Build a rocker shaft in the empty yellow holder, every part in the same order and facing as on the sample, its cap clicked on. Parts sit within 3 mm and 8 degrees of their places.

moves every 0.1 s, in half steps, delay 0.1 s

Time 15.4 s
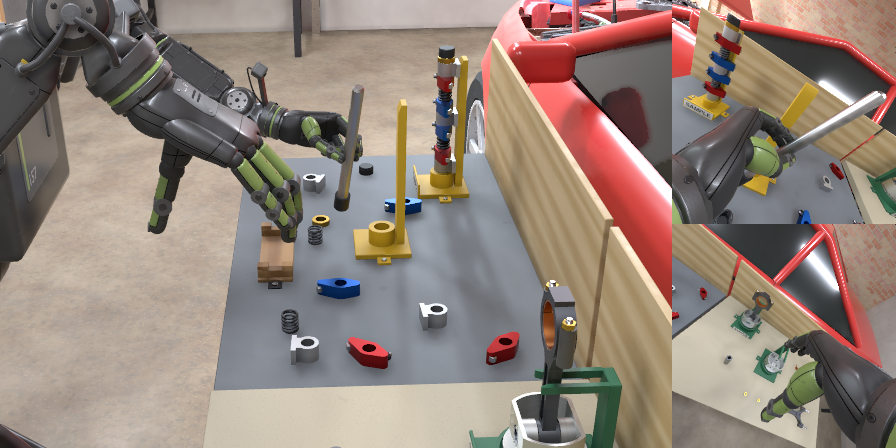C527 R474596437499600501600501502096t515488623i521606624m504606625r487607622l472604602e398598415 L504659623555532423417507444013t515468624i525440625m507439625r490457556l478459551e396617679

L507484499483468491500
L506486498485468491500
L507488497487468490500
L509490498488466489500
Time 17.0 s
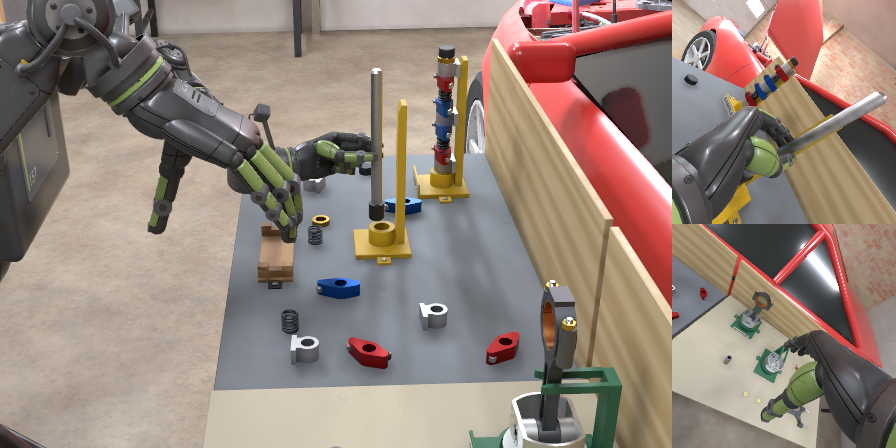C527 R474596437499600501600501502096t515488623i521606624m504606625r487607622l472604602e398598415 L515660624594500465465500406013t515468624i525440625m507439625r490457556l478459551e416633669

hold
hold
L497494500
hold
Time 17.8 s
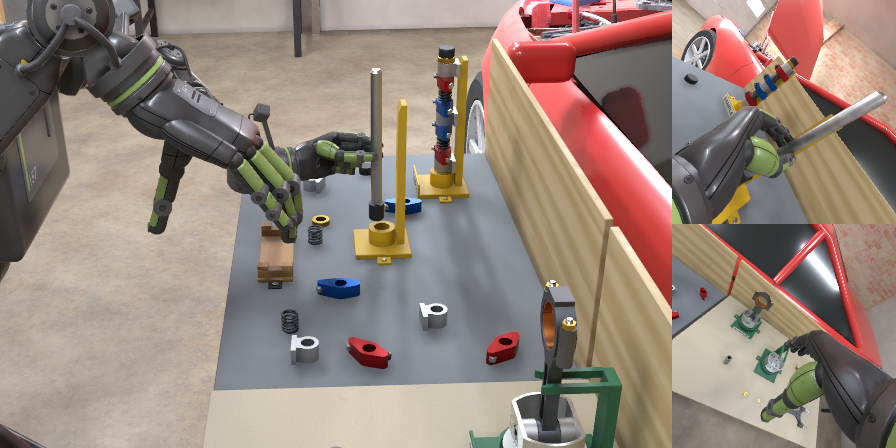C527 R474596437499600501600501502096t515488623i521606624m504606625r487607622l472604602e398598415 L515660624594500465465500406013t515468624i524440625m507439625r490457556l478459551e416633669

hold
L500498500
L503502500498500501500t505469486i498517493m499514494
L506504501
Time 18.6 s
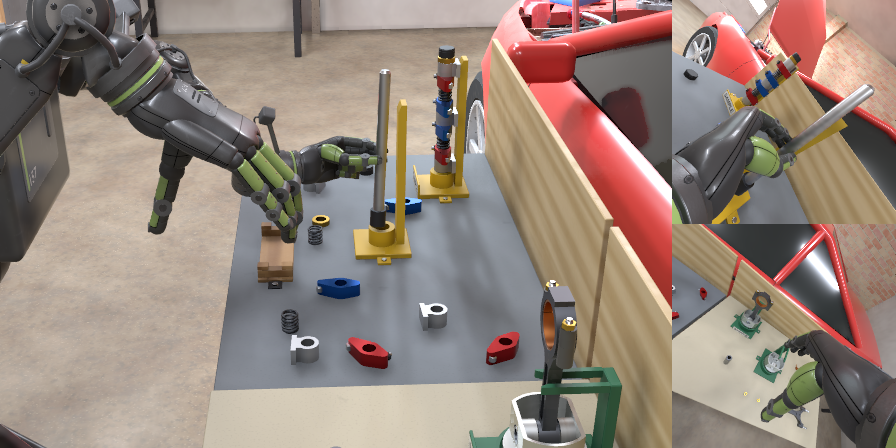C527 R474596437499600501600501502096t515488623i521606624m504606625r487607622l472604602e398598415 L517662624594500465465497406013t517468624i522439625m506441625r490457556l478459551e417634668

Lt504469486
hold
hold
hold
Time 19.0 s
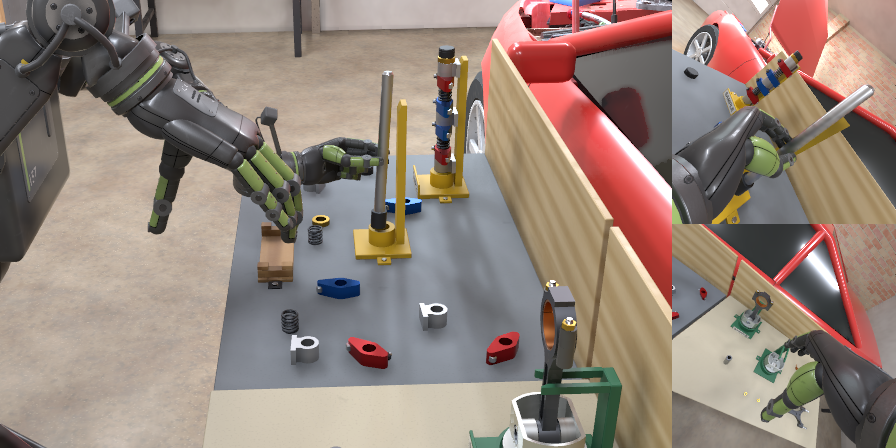C527 R474596437499600501600501502096t515488623i521606624m504606625r487607622l472604602e398598415 L517662624594500465465497406013t516468624i522439625m506441625r490457556l478459551e417635667

L497496500502500499500
L497496500503500498500
L497496500505500496500
L498494501506500495500
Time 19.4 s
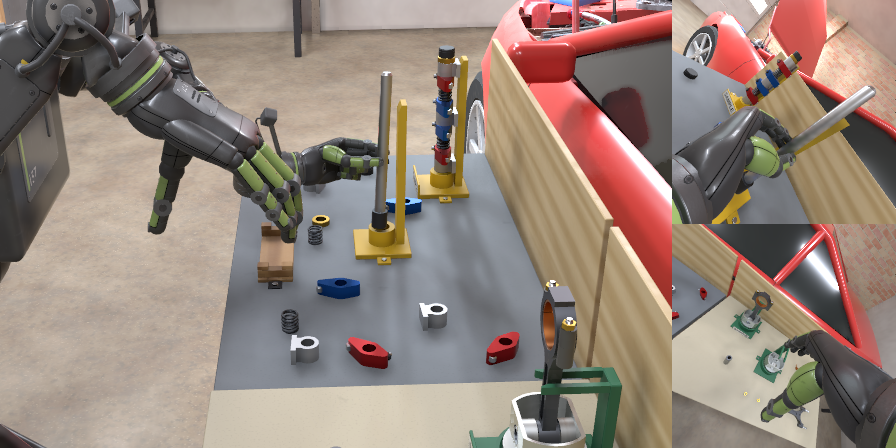C527 R474596437499600501600501502096t515488623i521606624m504606625r487607622l472604602e398598415 L517662624594500465465498406013t516468624i522439625m506440626r490457556l478459551e417635667

L497496502508500494500t504469487
L496496501508500494500
L497498500507500497500
L498496501507500497500
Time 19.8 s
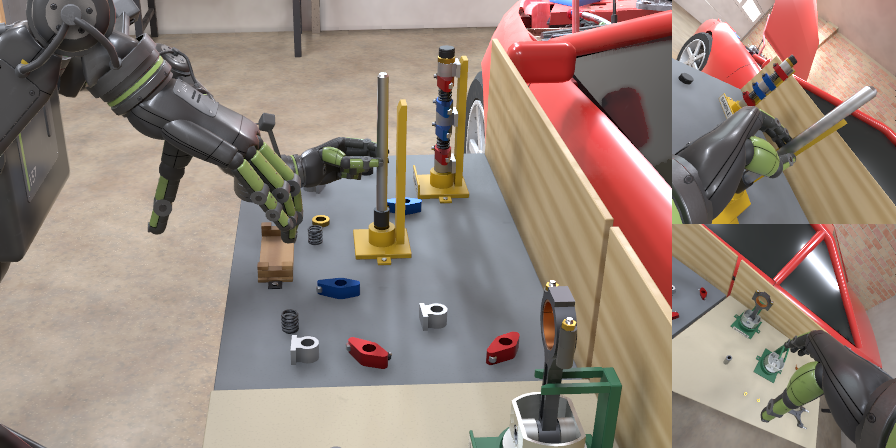C527 R474596437499600501600501502096t515488623i521606624m504606625r487607622l472604602e398598415 L517662624594498465465504406013t515468624i522440625m506440626r490457556l478459551e417636667

L498496501505500496500
L497494500503500498500
L497494500503500498500
hold
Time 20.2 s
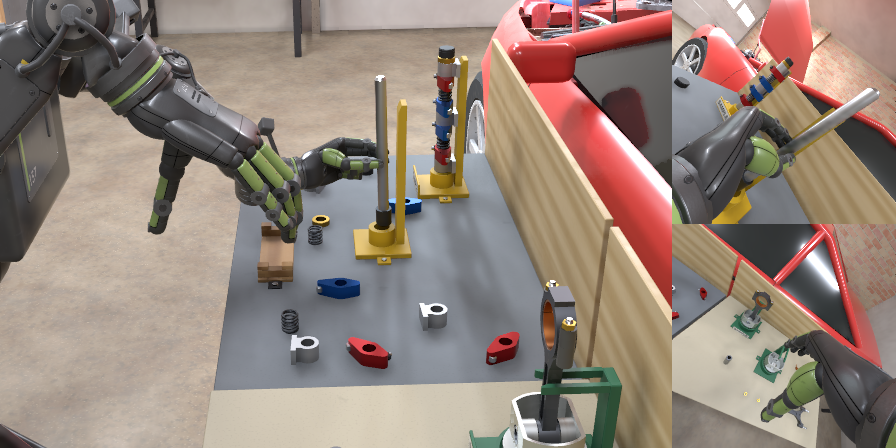C527 R474596437499600501600501502096t515488623i521606624m504606625r487607622l472604602e398598415 L517663624594498465465509407013t515468624i522440625m506440626r490457556l478459551e417636666

Lt504469487i499515494
hold
hold
hold
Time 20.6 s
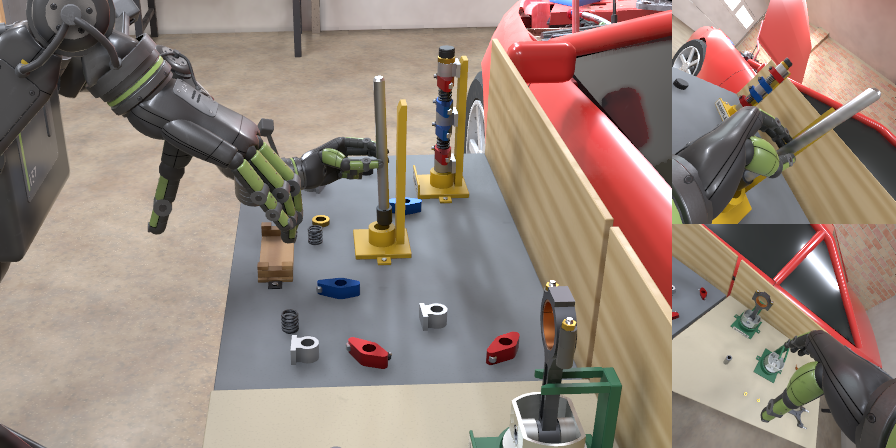C527 R474596437499600501600501502096t515488623i521606624m504606625r487607622l472604602e398598415 L517663624594498465465510407013t515468624i523440625m506440626r490457556l478459551e417636666

hold
L496496501498500501500
hold
L497496500496500501500
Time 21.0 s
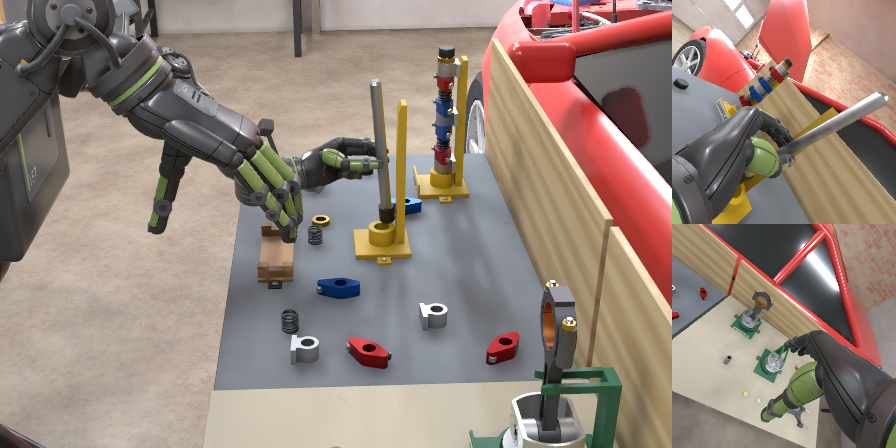C527 R474596437499600501600501502096t515488623i521606624m504606625r487607622l472604602e398598415 L517663624594498465465510407013t513468624i524440625m506440626r490457556l478459551e417636667

L497496500496500501500
L497494500497500502500
L498494501497500502500e504490502
L497494500t507469487m499516492
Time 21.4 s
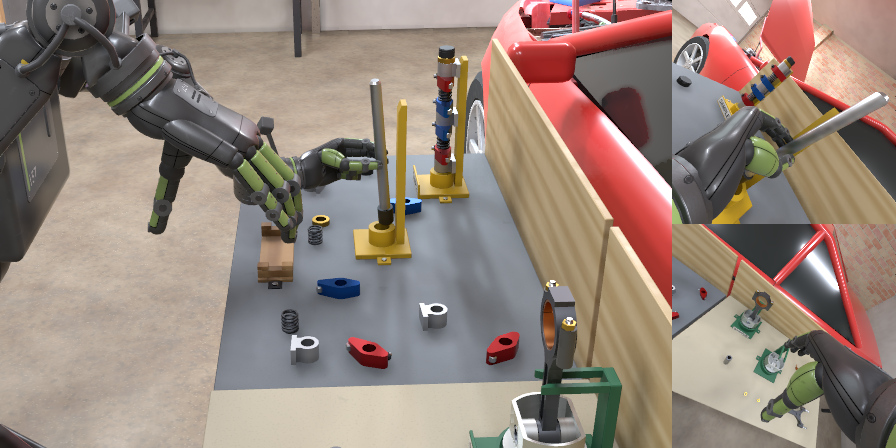C527 R474596437499600501600501502096t515488623i521606624m504606625r487607622l472604602e398598415 L517663624594499465465507406013t513468624i524440625m506439626r490457556l478459551e417636667

L497496500498500501500
L497496500498500501500
hold
hold
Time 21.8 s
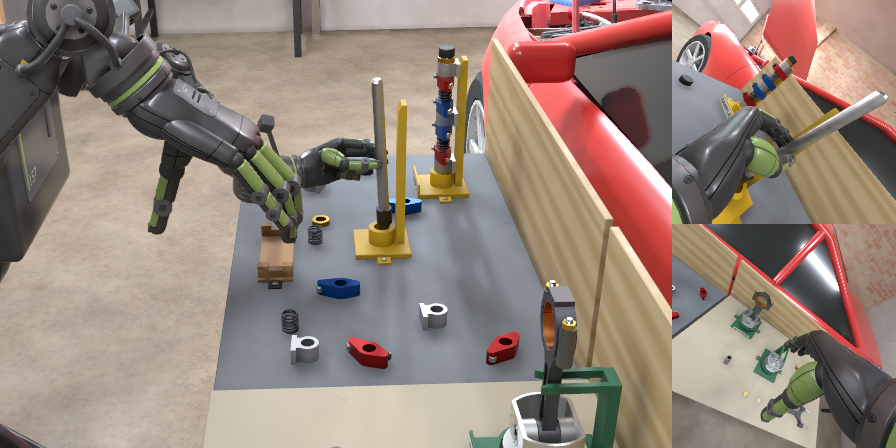C527 R474596437499600501600501502096t515488623i521606624m504606625r487607622l472604602e398598415 L517663624594500465465505406013t514468624i524440625m507440626r490457556l478459551e418635667

hold
hold
hold
hold
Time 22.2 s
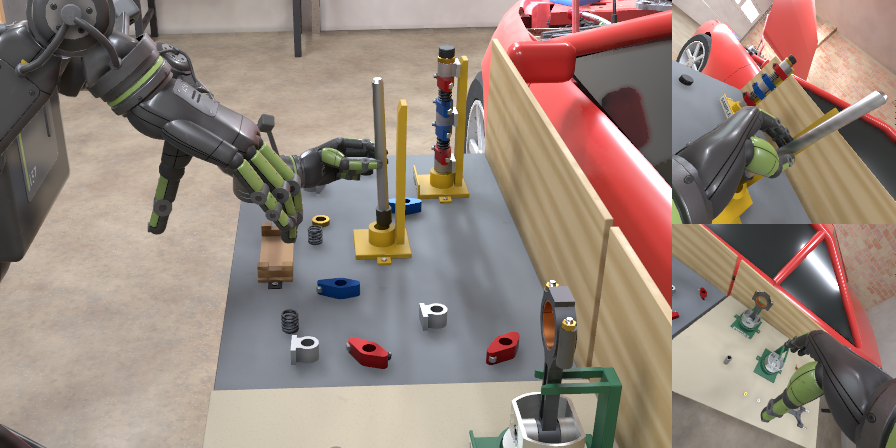C527 R474596437499600501600501502096t515488623i521606624m504606625r487607622l472604602e398598415 L517663624594500465465505406013t514468624i524440625m507440626r490457556l478459551e418635667

hold
hold
hold
hold
hold
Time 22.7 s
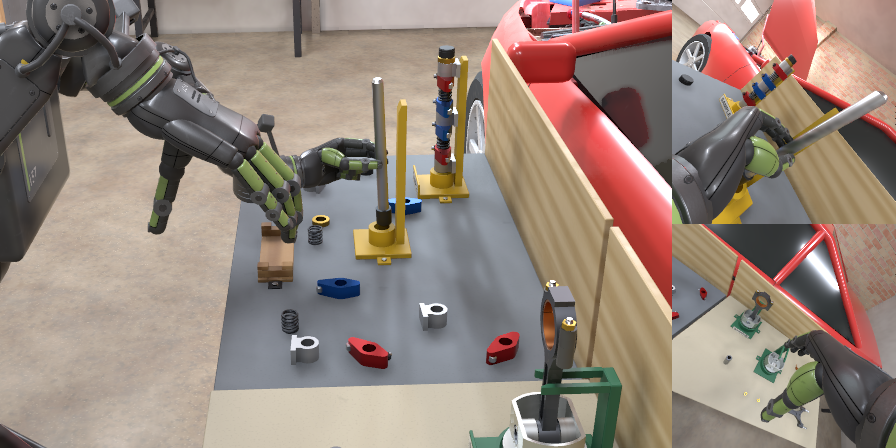C527 R474596437499600501600501502096t515488623i521606624m504606625r487607622l472604602e398598415 L517663624594500465465505406013t514468624i524440625m507440626r490457556l478459551e418635667

hold
Lt508469487
hold
hold
L498494501
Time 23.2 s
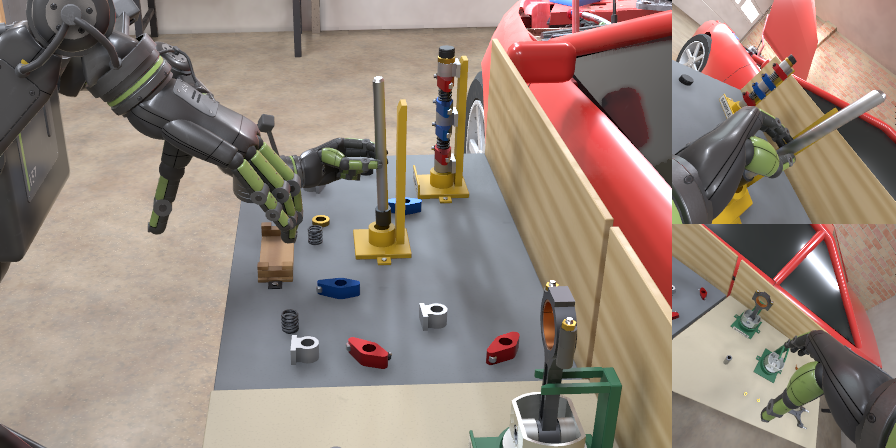C527 R474596437499600501600501502096t515488623i521606624m504606625r487607622l472604602e398598415 L517663624594500465465505406013t515468624i524440625m507440626r490457556l478459551e418635667

L497492500
L496492498
L495492497
L495494494
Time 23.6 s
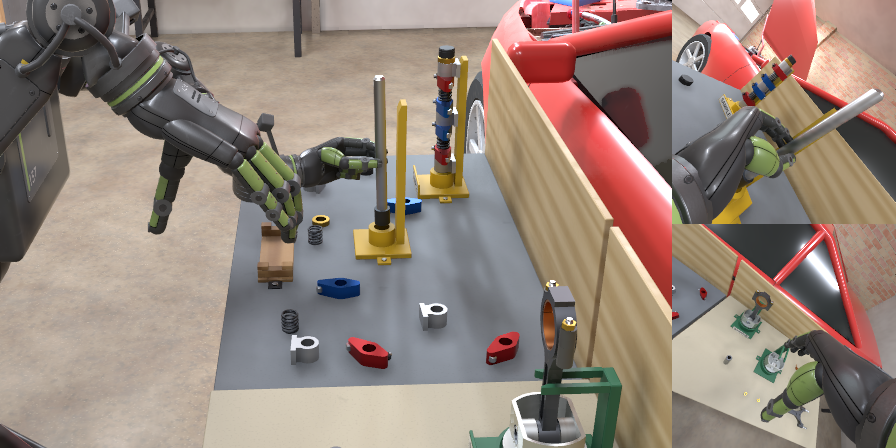C527 R474596437499600501600501502096t515488623i521606624m504606625r487607622l472604602e398598415 L517662624594500465465505406013t515468624i524440625m507440626r490457556l478459551e417635667

L494494492
L494496492
L496496495
L498496497
